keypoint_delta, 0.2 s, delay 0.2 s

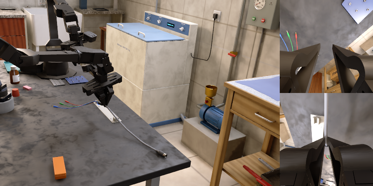R -102 472 1037, 6 97 23, -76 19 -62, 5. L -256 401 1311, 15 99 0, 43 -6 90, 24. Camera 1346, 3 37 93, 100 -7 0

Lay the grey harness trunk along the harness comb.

R522515511518495505521496517 L500500500
